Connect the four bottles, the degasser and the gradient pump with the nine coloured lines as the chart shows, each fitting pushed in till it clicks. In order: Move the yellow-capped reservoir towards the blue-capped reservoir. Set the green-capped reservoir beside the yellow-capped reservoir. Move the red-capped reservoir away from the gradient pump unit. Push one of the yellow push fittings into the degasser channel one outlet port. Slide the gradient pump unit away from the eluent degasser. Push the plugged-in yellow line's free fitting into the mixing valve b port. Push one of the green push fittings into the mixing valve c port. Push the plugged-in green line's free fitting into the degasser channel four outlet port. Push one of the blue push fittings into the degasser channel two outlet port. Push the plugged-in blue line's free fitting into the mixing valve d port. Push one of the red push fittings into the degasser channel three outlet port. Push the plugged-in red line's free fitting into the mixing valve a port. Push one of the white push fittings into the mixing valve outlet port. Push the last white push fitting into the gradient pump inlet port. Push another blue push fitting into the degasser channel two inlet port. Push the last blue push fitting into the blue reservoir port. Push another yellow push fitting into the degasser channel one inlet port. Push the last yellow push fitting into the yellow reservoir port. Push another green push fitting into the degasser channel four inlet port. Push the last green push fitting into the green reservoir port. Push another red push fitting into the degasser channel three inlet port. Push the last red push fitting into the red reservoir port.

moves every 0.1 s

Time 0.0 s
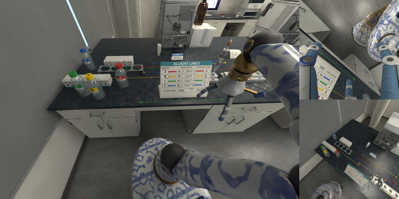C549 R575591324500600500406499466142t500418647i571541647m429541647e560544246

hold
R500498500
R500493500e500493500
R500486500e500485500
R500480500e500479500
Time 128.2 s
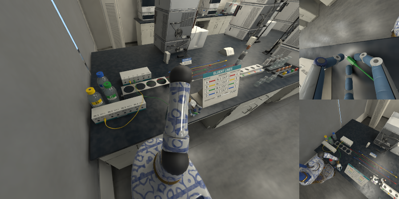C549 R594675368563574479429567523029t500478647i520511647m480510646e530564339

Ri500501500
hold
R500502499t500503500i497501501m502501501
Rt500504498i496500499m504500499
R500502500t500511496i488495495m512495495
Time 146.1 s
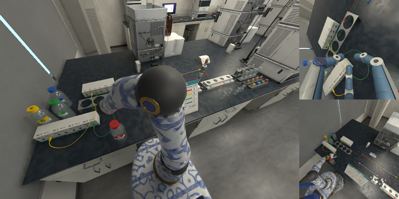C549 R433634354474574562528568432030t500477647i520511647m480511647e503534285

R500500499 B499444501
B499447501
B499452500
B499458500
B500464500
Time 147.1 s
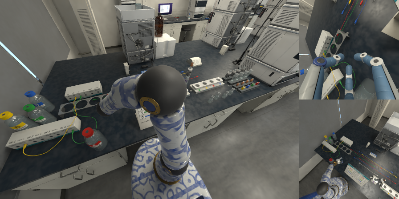C549 R433634354474573562528568432030t500477647i520511647m480511647e503534286

B518497500
B528495500
B534493500
B538493500
B537493500
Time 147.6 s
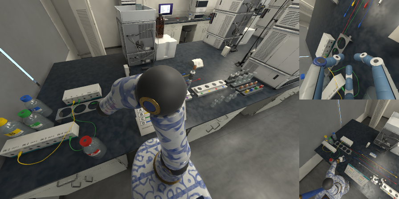C549 R433634354474573562528568432030t500477647i520511647m480511647e503534286

B534494500
B527495500
B517497499
hold
hold
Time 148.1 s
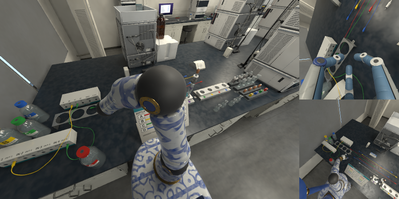C549 R433634354474574562528568432030t500477647i520511647m480511647e503534285

hold
hold
hold
hold
R499503505498503503500
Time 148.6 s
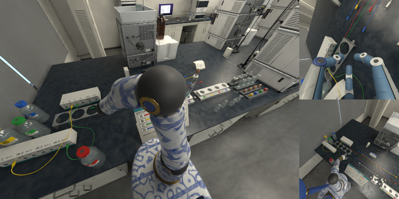C549 R433634354474574562528568432030t500477647i520511647m480511647e503534286

R498506511495507507500
R497507514492511511500
R497507514489515513500
R498508514485518515500
R498508515483520516500
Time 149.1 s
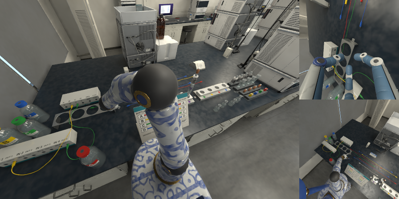C549 R431638360472578556498558418030t500477647i520511647m480511647e500536291

R498507515482522515500
R498507514481523513500
R498507514481523511500
R499508514481524510500
R499508515481525509500
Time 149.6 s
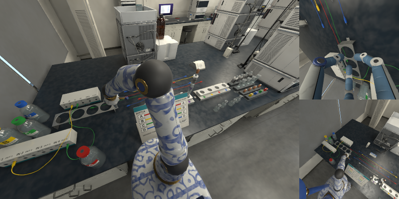C549 R430642367474588539452523416030t500477647i520511647m480511647e500539303

R499508515482525508500
R500508516482526506500
R500509516483527504500
R500510517484528503500
R500510517485529503500
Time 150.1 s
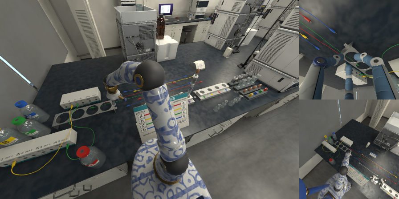C549 R430647375480596521416494447030t500477647i520511647m480511647e497547316

R501509517486529502500
R502510517488530501500
R502510517489531500500
R502510517490531500500
R503510517492531501500
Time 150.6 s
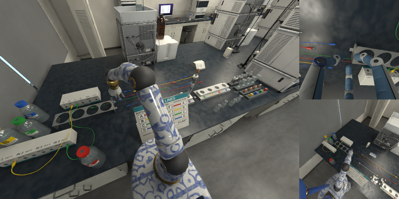C549 R431653384487599508401487502030t500477647i520511647m480511647e491557325

R504511517493531501500
R505511517494531502500
R505511517495531503500
R506510516495532504500
R507510515494532505500
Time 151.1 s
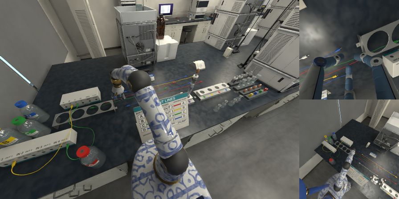C549 R433659392487599504420487558030t500477647i520511647m480511647e487564330

R508510515494531506500
R508510514494531507500
R509509513493530508500
R509509512492530509500
R510509511490529509500
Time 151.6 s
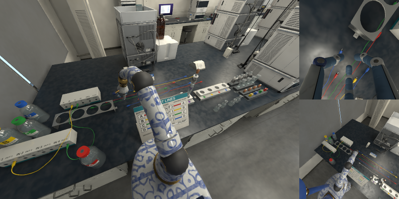C549 R437664400476597502466489593030t500477647i520511647m480511647e490568335

R511509510489529509500
R511508510487528510500
R512508509486527510500
R512508508485526510500
R512508506483526510500
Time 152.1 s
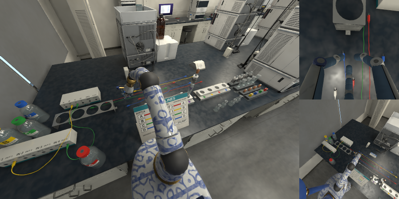C549 R443668404459591496517512598030t500477647i520511647m480511647e497573341

R512507506482525509500
R513507505480524508500
R513507504479524506500
R513508504478523505500
R514509503477522504500
